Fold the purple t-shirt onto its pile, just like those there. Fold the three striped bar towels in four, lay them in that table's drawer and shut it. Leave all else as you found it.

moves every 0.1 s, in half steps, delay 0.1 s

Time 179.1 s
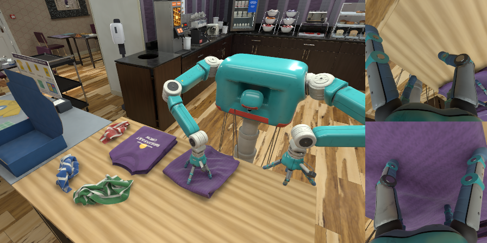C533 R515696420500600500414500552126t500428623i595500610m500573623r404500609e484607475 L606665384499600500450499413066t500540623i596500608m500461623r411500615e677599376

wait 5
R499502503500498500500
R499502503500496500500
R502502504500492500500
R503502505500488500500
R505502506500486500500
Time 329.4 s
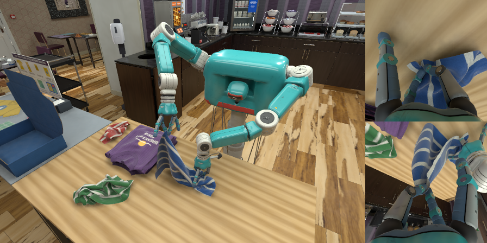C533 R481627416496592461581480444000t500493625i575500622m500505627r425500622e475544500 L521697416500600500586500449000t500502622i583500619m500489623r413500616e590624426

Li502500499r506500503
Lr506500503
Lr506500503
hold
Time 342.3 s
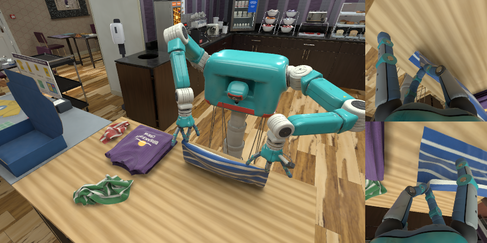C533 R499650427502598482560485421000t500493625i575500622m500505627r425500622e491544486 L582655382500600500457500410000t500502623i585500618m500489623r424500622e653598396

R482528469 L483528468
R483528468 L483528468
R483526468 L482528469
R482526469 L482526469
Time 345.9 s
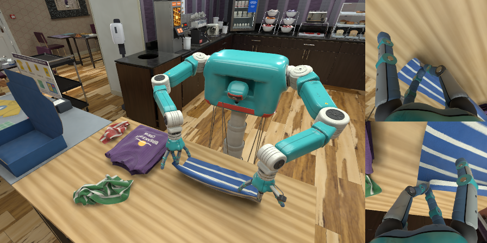C533 R489666409502598482560485421000t500493625i575500622m500505627r425500622e469606489 L572671364500600500457500410000t500502623i585500618m500489623r424500622e636606397

Re515556505
Re519554505
R502498503e523554503
Re526552501
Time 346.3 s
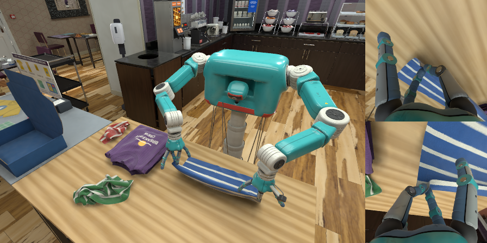C533 R489666409502598482560484421000t500493625i575500622m500505627r425500622e473618490 L572671364500600500457500410000t500502623i585500618m500489623r424500622e636606397

R499498503e531550501
R499498503e536548498
Re539544496
R503500505e537540497 L502498503
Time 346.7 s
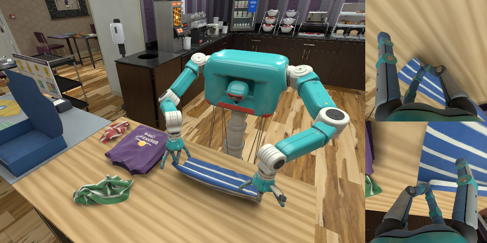C533 R489666409502598482560484422000t500493625i575500622m500505627r425500622e480628490 L572671364500600500457500410000t500502623i585500618m500489623r424500622e636606397

R506500510500502500500e521528504 L506500510503500501500
R507498517499502498500e503520512 L508500518504500500500
R510496522496500498500 L514502527505500497500
R512498528 L516504530507500496500
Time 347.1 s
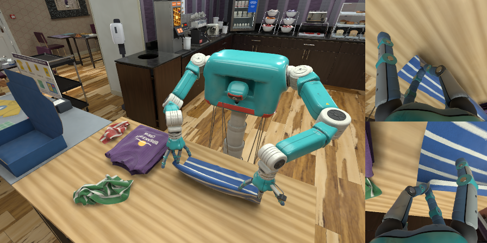C533 R490666412503598481559483421000t500493625i575500622m500505627r425500622e482634492 L574672367501600502457503410000t500502623i585500618m500489623r424500622e638607397

R513498530496500498500 L517506532507500496500
R513498530496500498500 L516506530508500498500
R513500530495500496500 L517506529508500498500
R514500531495500496500 L515506529507500496500
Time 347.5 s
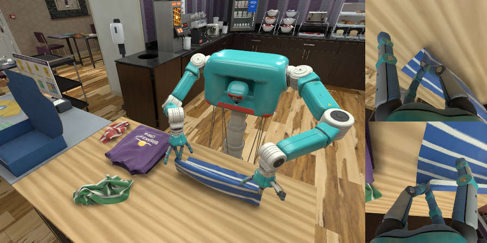C533 R493666418505597478559479422000t500493625i575500622m500505627r425500622e481639498 L577674373503600508457509410000t500502623i585500618m500489623r424500622e641608397

R514504531495500496500 L512506525509502495500
R511508531494498494500 L513508522511500496500
R511512531491498493500 L513510522511500496500
R514514531491500493500 L511510523509500495500
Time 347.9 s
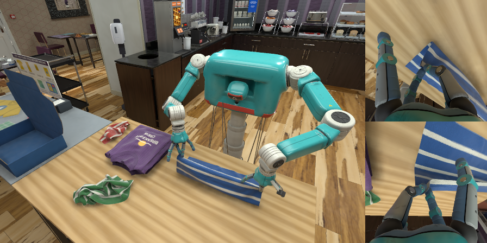C533 R496668425509596473559473424000t500493625i575500622m500505627r425500622e480644505 L580676378507599515457517411000t500502623i585500618m500489623r424500622e642609397

R514516531492500495500 L511508523509500495500
R511516531492500495500 L511508523511500496500
R510518529492498495500 L511510523511500496500
R512518528492498495500 L511510523510500494500
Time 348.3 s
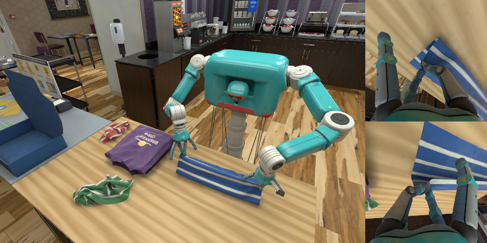C533 R499673431513594468558466426000t500493625i575500622m500505627r425500622e480650514 L582679384510597523458525413000t500502623i585500618m500489623r424500622e643611398

R512516528492498495500 L514510524510500494500
R512516528492498495500 L514512524510500494500
R512518528492498495500 L514512527511500496500
R512518528492498495500 L512510525511500496500
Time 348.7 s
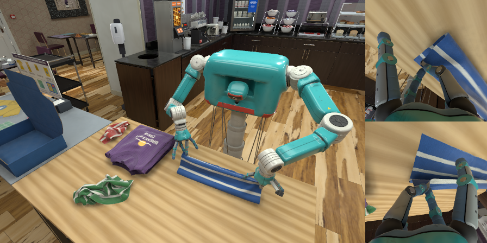C533 R501677437517591463557460429000t500493625i575500622m500505627r425500622e481655523 L585682389514594531459534415000t500502623i585500618m500489623r424500622e643614398

R510520529492498495500 L512512525510500494500
R511520526492498495500 L511512523510500494500
R511522526492498495500 L509512520509500495500
R511522526491498493500 L510514517510500497500
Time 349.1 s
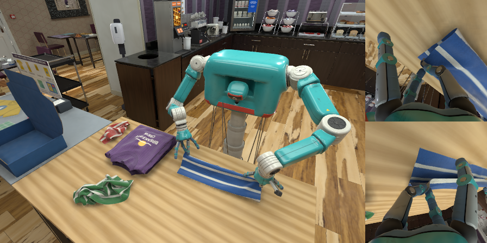C533 R504682442521588458557454432000t500493625i575500622m500505627r425500622e483659532 L588685394518591538461542418000t500502622i585500618m500489623r424500622e643616399

R508522525491500493500 L510516517508500498500
R508522525491500493500 L509516516505500497500
R507524524491498493500 L507518512
R508526521491498493500e529518541 L505518509502500499500
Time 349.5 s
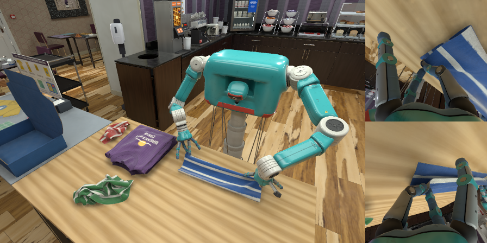C533 R506687447526584453555447436000t500493625i575500622m500505627r425500622e486662542 L589689397520589542461546420000t500502622i585500618m500489623r424500622e643619400

R506526518494500497500e530516531 L502520503497500502500
R503524512 L500518500493500504500
R501518509 L500514500493500504500
R501512506 L499510498493500504500
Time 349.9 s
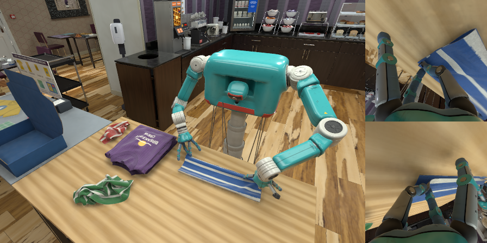C533 R506693450527582450554444437000t500493625i575500622m500505627r425500622e490664547 L589693397518590539461543419000t500502622i585500618m500489623r424500622e643620401

R501504502
hold
hold
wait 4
R498496501t500528479i501500500m500457465 L501498502496500500500t500479483m500533474
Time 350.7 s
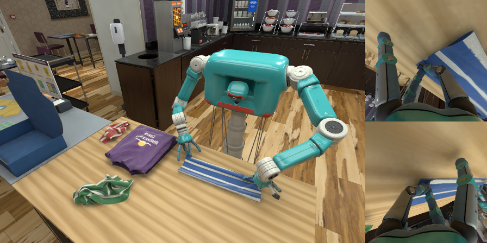C533 R506693450527582450554444437000t500493625i575500622m500505627r425500622e491664547 L589694397517591537460541418000t500502622i585500618m500489623r424500622e644621401

Rt500519486i506500497m500469478r494500497 L502498503490500503500t500489490i504500497m500523484r494500497
R498496504t500502495i512500493m500492492r486500492 L505500504487500505500t500507498m500503496r488500494
R498494504t500491498i517500489m500512497r484500490 L505500504485500506500t500515500i509500493m500489500r485500491
R498494504t500489499i514500490m500517498r486500491 L503500505485500506500t500519501m500485501r489500493
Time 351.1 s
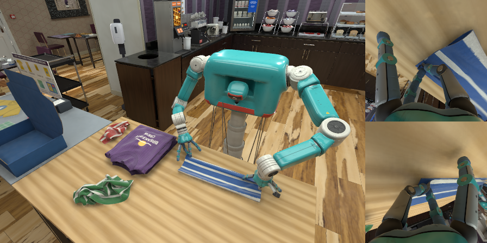C533 R506693450527582450554444437000t500492623i583500618m500505626r416500618e490664548 L590694397515594530459534415001t500506621i586500617m500492620r416500618e648620401

R499494503t500489501i510500492m500516496r490500492 L501500506483500507500m500486503r490500492
R499496503t500496501m500507499 L503500505483500507500t500507501m500494501
R498496504 L503498505484500509500i503500497m500498501
R498494504499498498500t500501500m500499501r499500499 L503498505486500508500i503500497
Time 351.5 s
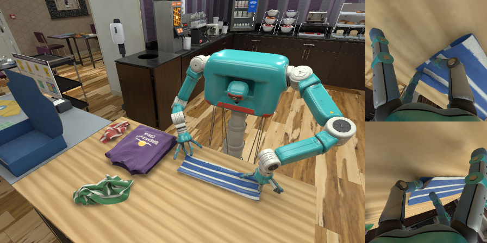C533 R505693450527582450554444437023t500482623i595500609m500519623r404500609e490664548 L590695398510598519458521412032t500523623i592500612m500478623r405500610e653619401

L503500505487500505500r499500499
R499496503500500500500 L502500503490500503500
L501498502493500504500
hold
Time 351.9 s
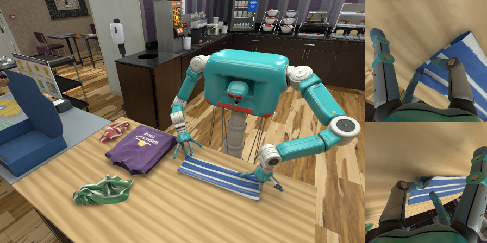C533 R505692451528582450554444438022t500482623i596500609m500518623r404500608e489664548 L590695398506599510457512411033t500523623i591500613m500477623r404500608e655619401

hold
R492488510 L502486503498500501500
R482478517 L506472506497500502500
R482470520501494506500 L506460503494500501500
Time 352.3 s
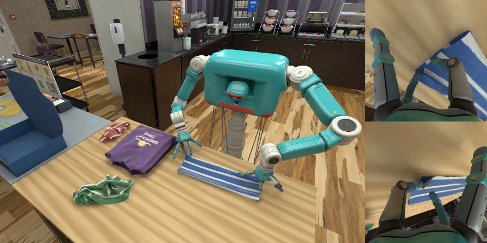C533 R504691452528582450554444437022t500482623i596500608m500518623r404500608e488663550 L590694398504600508457509410033t500523623i591500613m500477623r404500608e657617401

R481464516503488512500 L507456500494500501500
R483458507503482517500 L508454498495498503500
R487456505504476519500 L510454494495498503500
R490456503503474521500 L512456493495496503500
